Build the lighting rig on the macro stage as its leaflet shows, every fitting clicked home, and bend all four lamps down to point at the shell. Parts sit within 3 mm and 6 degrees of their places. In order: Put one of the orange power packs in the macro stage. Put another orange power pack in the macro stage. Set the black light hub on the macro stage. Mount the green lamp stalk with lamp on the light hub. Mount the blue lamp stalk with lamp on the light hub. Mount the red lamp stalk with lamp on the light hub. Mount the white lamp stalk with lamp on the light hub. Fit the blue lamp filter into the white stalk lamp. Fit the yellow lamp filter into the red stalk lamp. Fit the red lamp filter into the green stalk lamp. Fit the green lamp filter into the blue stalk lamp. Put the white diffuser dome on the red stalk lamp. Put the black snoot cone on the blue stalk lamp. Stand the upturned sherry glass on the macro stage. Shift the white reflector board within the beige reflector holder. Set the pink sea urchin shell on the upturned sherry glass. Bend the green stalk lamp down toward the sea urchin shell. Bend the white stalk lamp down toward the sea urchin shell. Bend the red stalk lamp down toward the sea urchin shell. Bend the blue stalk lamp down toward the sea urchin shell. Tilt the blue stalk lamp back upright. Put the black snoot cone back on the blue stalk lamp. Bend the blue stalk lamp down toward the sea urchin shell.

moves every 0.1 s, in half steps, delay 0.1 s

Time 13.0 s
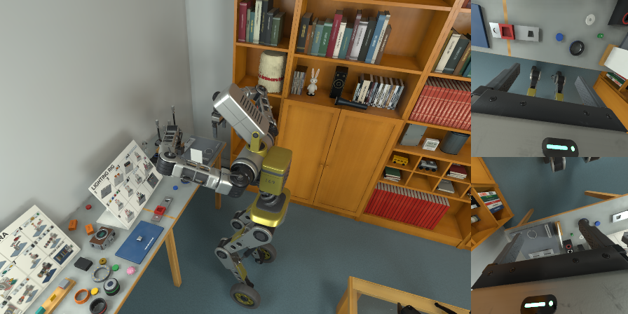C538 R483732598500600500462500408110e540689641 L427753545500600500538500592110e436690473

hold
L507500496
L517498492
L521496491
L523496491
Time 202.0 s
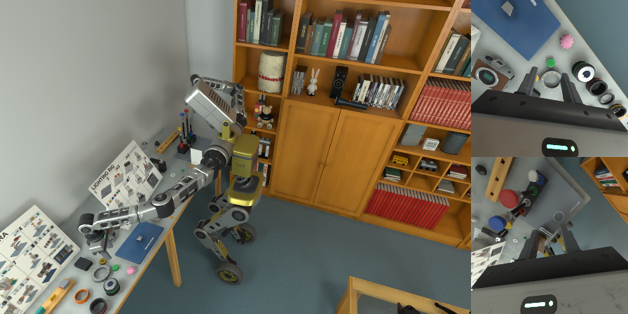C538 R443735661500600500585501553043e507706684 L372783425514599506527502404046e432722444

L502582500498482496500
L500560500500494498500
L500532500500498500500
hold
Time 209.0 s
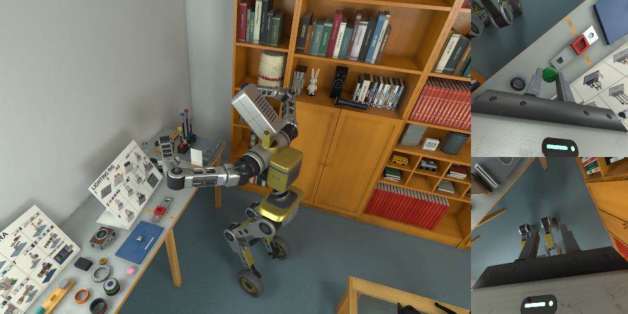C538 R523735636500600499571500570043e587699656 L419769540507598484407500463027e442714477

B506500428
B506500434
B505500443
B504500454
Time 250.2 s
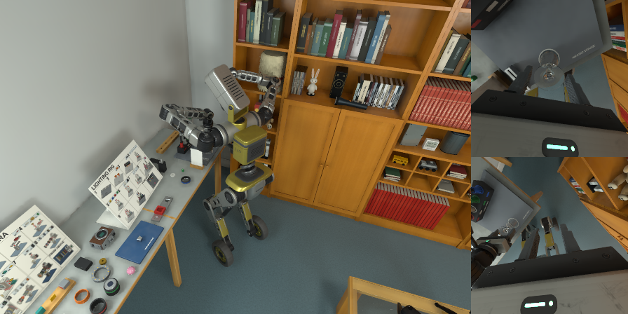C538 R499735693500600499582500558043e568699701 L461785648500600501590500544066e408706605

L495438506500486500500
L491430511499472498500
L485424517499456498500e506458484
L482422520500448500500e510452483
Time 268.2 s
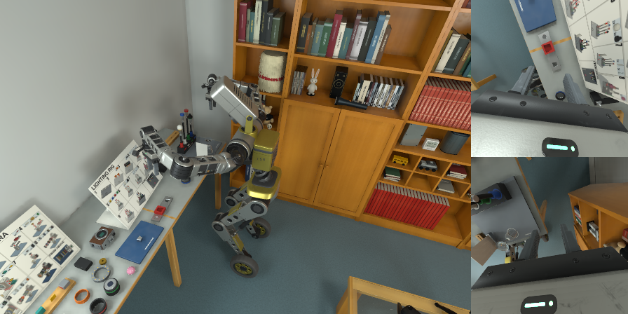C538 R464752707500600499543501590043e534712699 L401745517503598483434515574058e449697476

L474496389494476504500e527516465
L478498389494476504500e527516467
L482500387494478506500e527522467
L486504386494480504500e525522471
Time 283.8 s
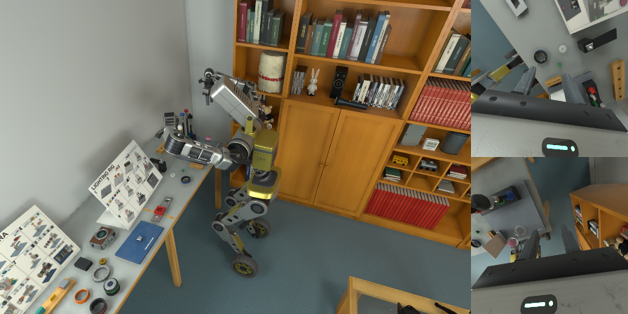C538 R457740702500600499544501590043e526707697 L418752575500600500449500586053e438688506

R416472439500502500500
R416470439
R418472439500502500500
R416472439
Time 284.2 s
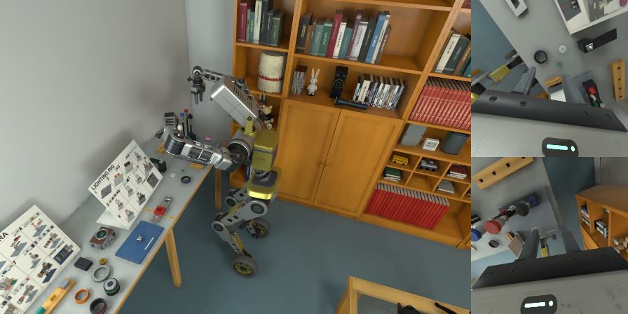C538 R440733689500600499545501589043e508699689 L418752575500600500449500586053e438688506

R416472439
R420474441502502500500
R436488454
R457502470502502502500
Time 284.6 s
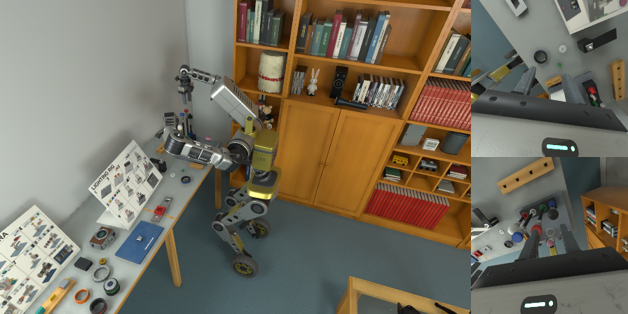C538 R422727676501600499546500589043e490695674 L418752575500600500449500586053e438688506

R478506487500502502500
hold
hold
hold
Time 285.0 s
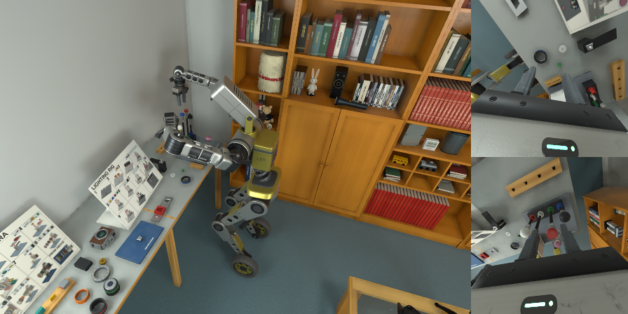C538 R416727672500600500547500588043e484695668 L418752575500600500449500586053e438688506

hold
hold
R500516500500500500460
R500534500500500500460
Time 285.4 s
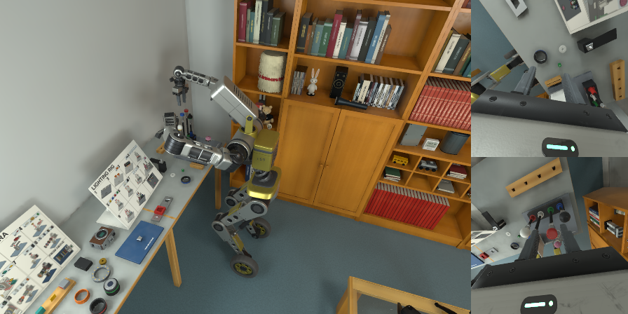C538 R416727672500600500547500588043e484695668 L418752575500600500449500586053e438688506

R500544500500500500463
R500544498
R500542498
R504536498
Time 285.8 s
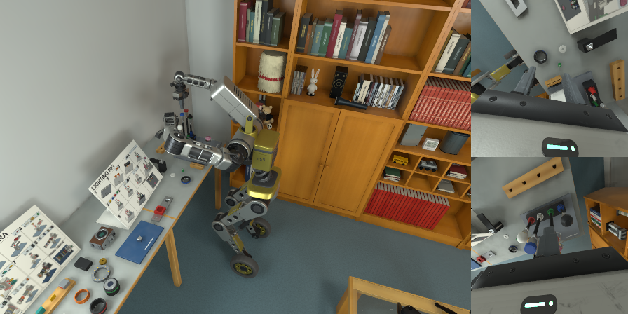C538 R416737672500600500547500588000e486699672 L418752575500600500449500586053e438688506

R518514491
R535494481
R547488474
R551498474
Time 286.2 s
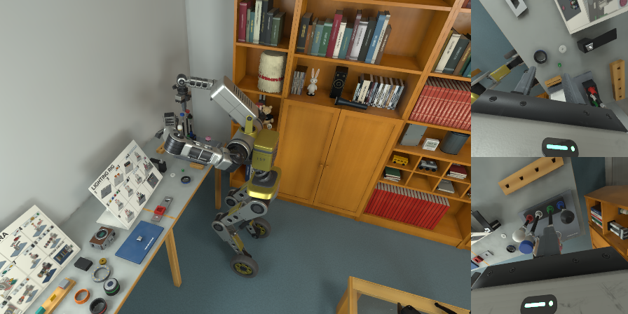C538 R421739669500600500547500588000e490700677 L418752575500600500449500586053e438688506

R549510474
R545522474
R539534479e531508525
R531542483
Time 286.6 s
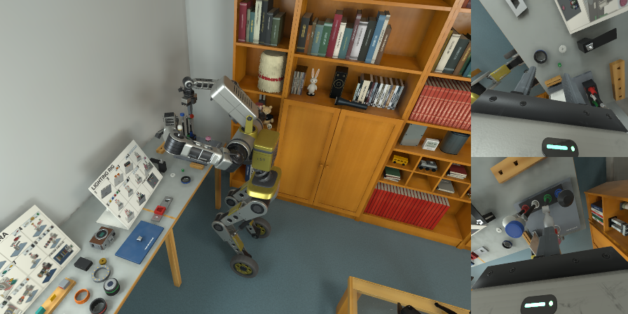C538 R431742664499600500547500588000e498701684 L418752575500600500449500586053e438688506

R522540489
R514536493
R506528496
R504524498
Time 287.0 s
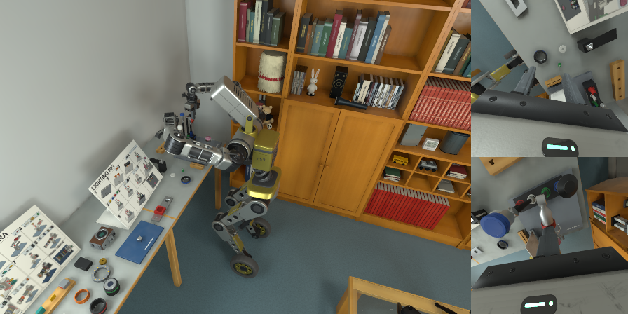C538 R435750662500600500547500588000e502704687 L418752575500600500449500586053e438688506

R502520500
R500518500
R500510500
R500504500
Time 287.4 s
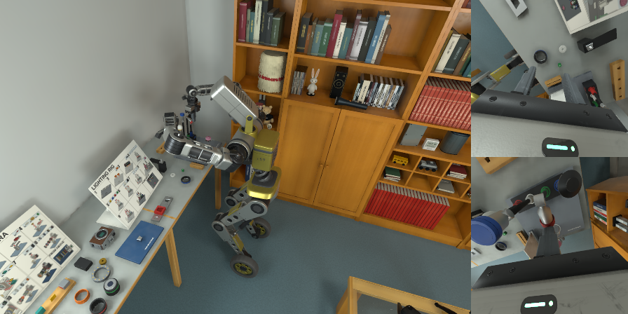C538 R436754661500600500547500588000e502705688 L418752575500600500449500586053e438688506

hold
hold
R500476500
R500448500
R500418500
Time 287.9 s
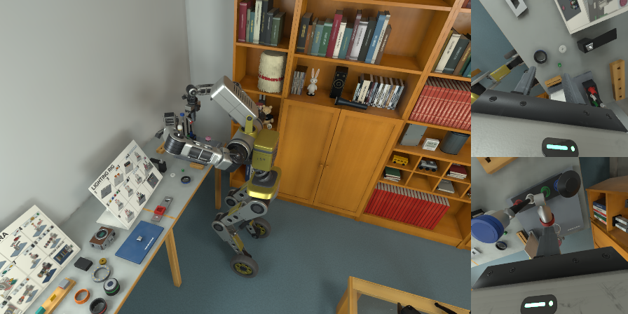C538 R436751661500600500547500588000e502705688 L418752575500600500449500586053e438688506

R496406498
R472412493500490500500
R444432488500478500500
R413464483500470500500
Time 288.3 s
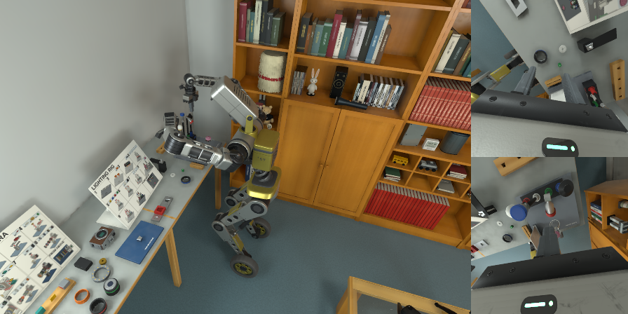C538 R432732661500600500543500590000e499698684 L418752575500600500449500586053e438688506

R399494480502464500500
R413522481502466500500
R437540486502474500500
R466550495500486502500
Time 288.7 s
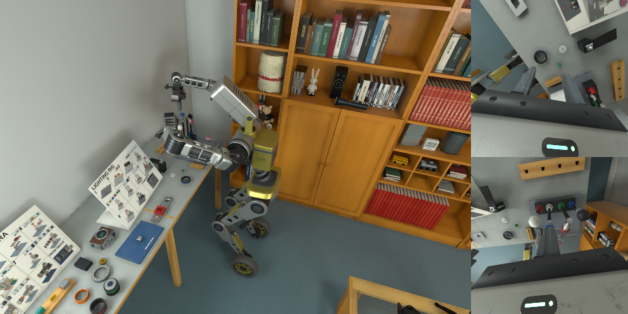C538 R413732656501600500520500598000e483697667 L418752575500600500449500586053e438688506

R490550500
R520524499
R540496495
R552490490e544486544
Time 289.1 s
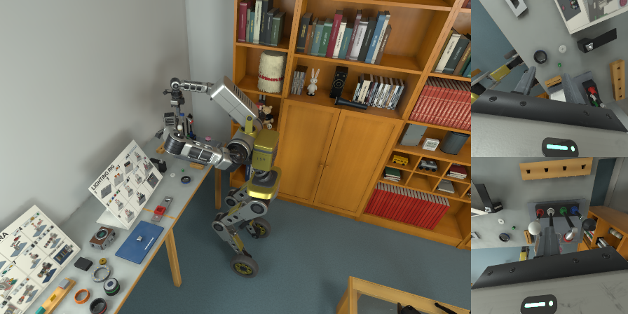C538 R413739656500600500516500599000e482701668 L418752575500600500449500586053e438688506

R556498490
R556512492
R552524492
R544536492
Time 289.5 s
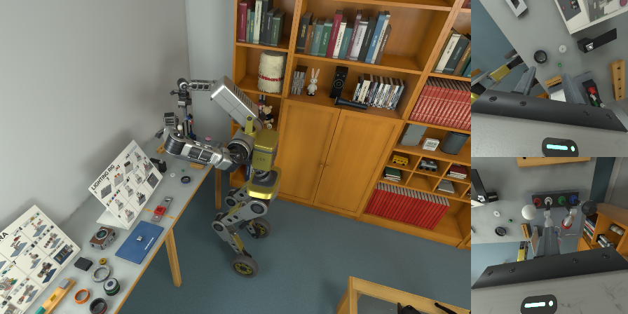C538 R425740654499600500516500599000e491699677 L418752575500600500449500586053e438688506

R536540493
R524540497
R514536499
R508528500
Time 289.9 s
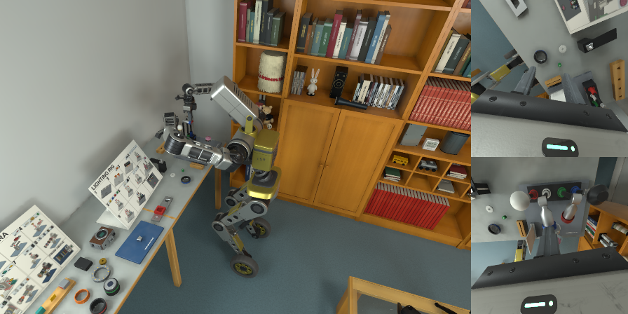C538 R431748653499600500516500599000e496703683 L418752575500600500449500586053e438688506

R504522500
R502520500
R502520500
hold
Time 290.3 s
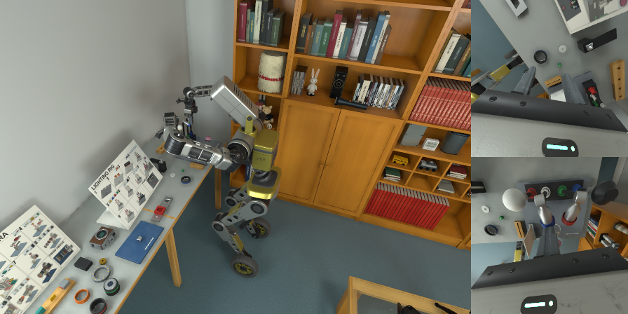C538 R432753653500600500517500599000e497705685 L418752575500600500449500586053e438688506

hold
hold
R494476498500506500500
R488450496500514500500
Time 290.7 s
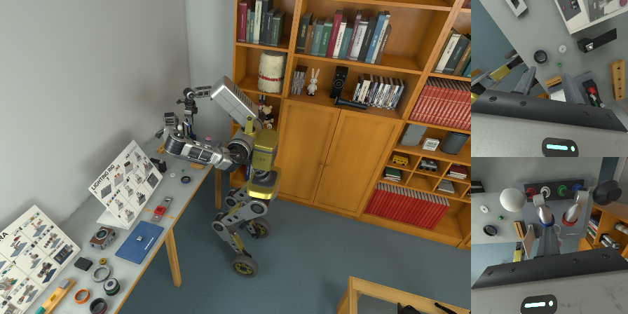C538 R433753653500600500517500599000e497706685 L418752575500600500449500586053e438688506

R472432493500532500500
R458428490500552500500
R450430488500560500500
R449436486500562500500
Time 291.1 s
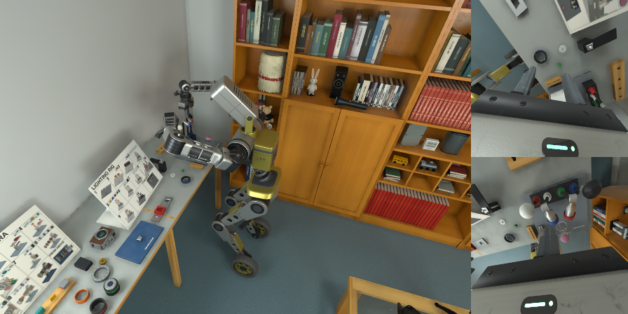C538 R425739651500600500544500590000e492700679 L418752575500600500449500586053e438688506

R452458488500562500500
R455484486502562500500
R457518484502562500500
R459546481500562500500
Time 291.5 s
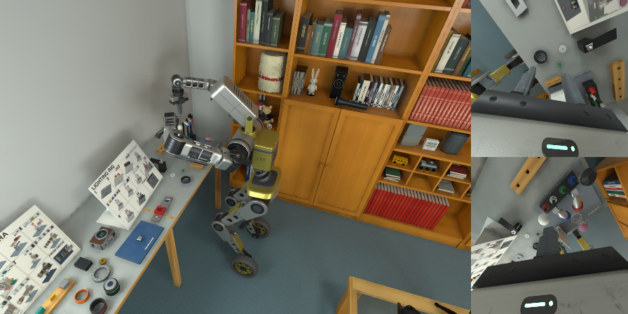C538 R415732648500600500579500561000e484695667 L418752575500600500449500586053e438688506

R459568481500562500500
R463582483500560502500
R471584485500548502500
R482578491500534500500
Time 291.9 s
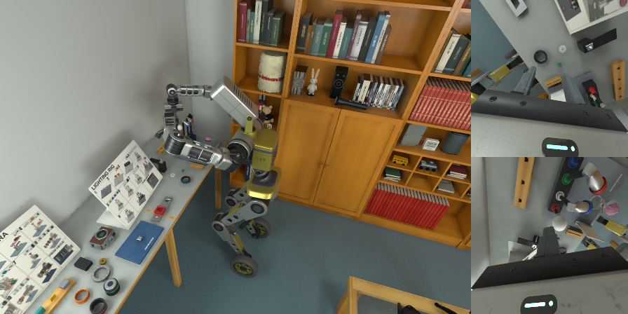C538 R407747644500600500598500520000e477701661 L418752575500600500449500586053e438688506

R490566494500518500500
R500550498
R520520503e517496525
R538494505
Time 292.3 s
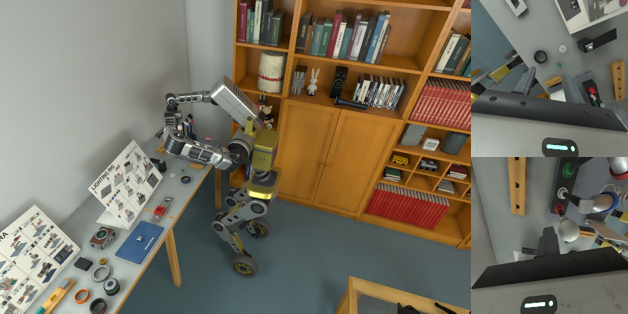C538 R406760643500600500600500509000e475707661 L418752575500600500449500586053e438688506

R548484504
R552490504500500500500
R554500504
R554510504
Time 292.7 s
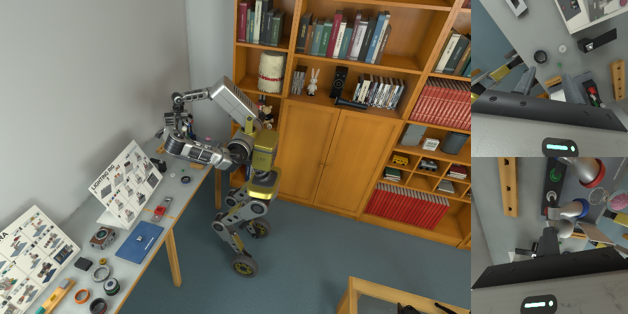C538 R416758644500600500600500509000e482704670 L418752575500600500449500586053e438689506

R550518504
R544526504
R534528505
R524526503
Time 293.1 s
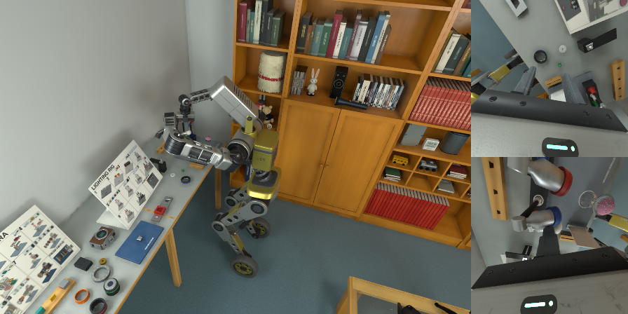C538 R427762645500600500600500509000e490704678 L418752575500600500449500586053e438688506

R516522501
R512518500
R510516502
R508514502
